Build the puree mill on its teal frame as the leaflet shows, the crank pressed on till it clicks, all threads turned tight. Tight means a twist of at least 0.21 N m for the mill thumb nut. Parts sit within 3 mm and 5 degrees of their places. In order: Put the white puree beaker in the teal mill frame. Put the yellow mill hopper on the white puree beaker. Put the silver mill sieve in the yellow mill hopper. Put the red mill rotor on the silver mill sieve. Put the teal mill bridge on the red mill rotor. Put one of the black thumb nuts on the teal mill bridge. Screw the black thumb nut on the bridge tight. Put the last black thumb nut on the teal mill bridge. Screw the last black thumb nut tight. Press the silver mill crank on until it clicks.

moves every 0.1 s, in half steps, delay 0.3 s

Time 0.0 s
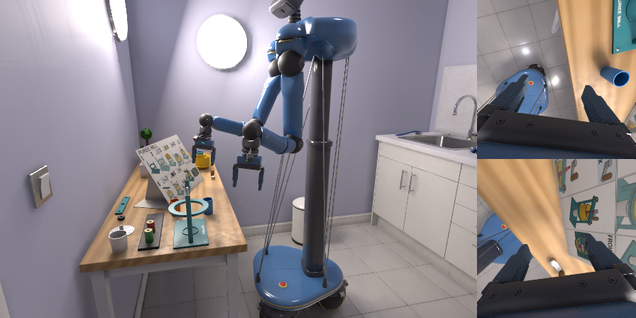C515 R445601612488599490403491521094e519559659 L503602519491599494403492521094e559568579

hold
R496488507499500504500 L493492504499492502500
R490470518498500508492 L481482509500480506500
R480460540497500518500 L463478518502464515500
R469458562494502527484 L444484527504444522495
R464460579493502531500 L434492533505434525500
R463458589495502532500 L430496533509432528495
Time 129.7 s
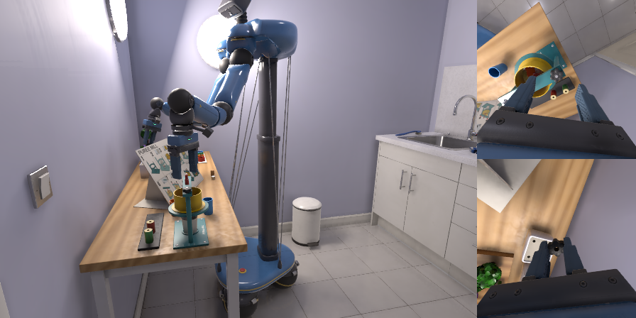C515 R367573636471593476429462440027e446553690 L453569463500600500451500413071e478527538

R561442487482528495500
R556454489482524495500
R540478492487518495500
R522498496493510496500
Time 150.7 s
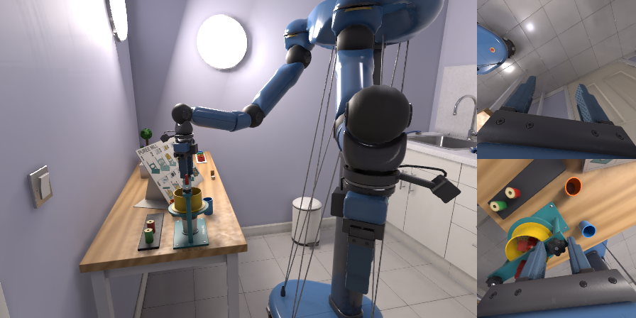C515 R446582501500600500520499598028e510531548 L542569339500600500452500412071e566527414

R500500500500546500500
R500500500500584500500
R500500500500602500500
R500500500500604500500
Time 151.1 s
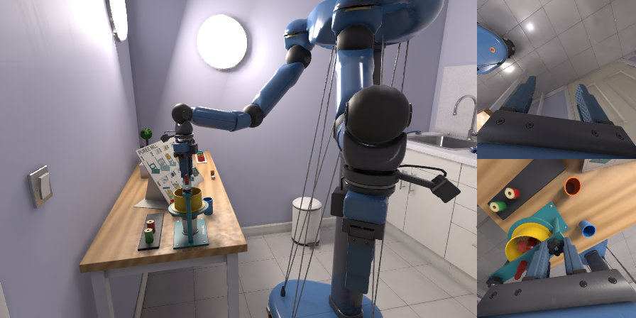C515 R446582501500600500528499596027e510531548 L542569339500600500452500412071e566527414

R500500500500604500500
R500500500500606500500
R502500501500606500500
R502500501500604500500
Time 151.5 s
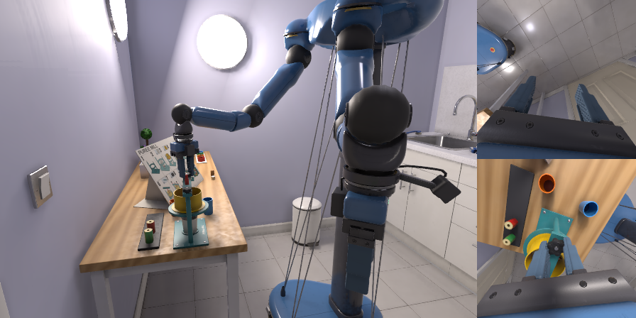C515 R446582501500600500586500550027e510531548 L542569339500600500452500412071e566527414

R502500501500604500500
R502500501500606500500
R502500501500606500500
R504500502500606500500
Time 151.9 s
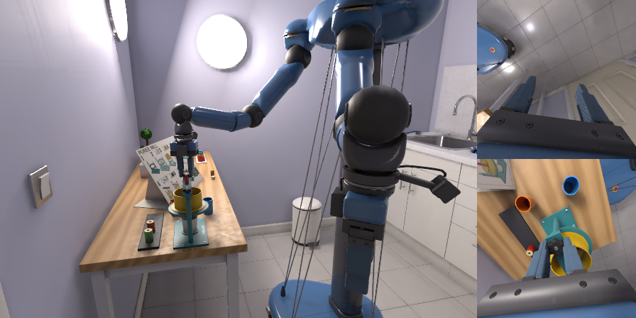C515 R446582501500600500596500473027e510531548 L542569339500600500452500412071e566527414

R504500502500606500500
R504500500500604500500
R504500500500604500500
R504500500500604500500
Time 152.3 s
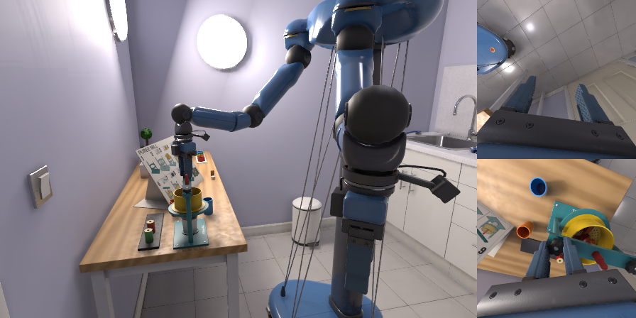C515 R445582501500600499546499411027e510532548 L542569339500600500452500412071e566527414

R504500500500604500500
R504500497501606498500
R504500497501606498500
R504500497500604500500
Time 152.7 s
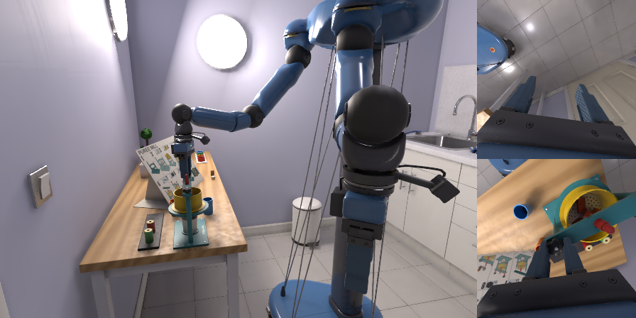C515 R445582501499600499469499405027e510532548 L542569339500600500452500412071e566527414

R504500497500604500500
R504500497500606500500
R502500496500606500500
R502500496500606500500
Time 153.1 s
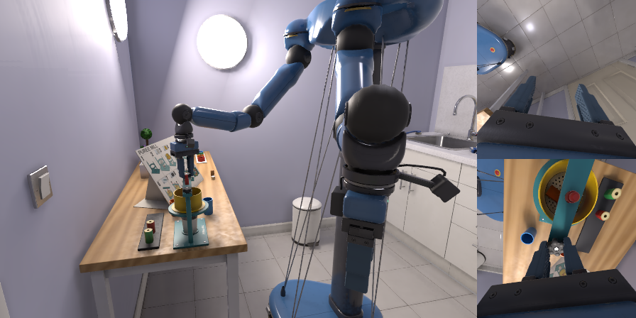C515 R445582502499600500406499466027e510532548 L542568340500600500452500412071e566527414

R502500496500604500500
R502500496500596500500
R500500496500560500500
R499500497500522500500
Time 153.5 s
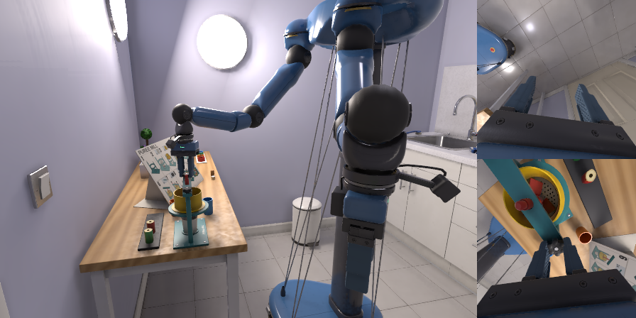C515 R446582502500600500411499545027e510532548 L542568340500600500452500412071e566527414

hold
hold
R499500497500498500513
hold
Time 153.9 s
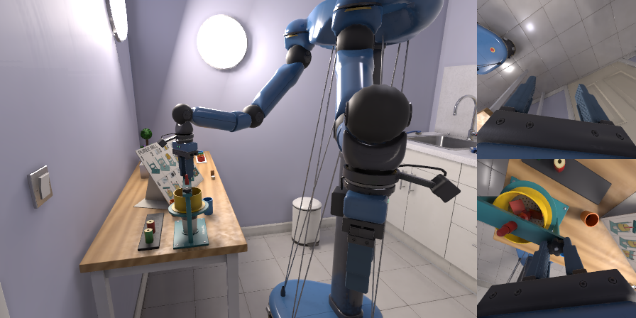C515 R446582501500600500426499567027e510532548 L542568339500600500452500412071e566527414

hold
hold
hold
hold
R502498501500492500500
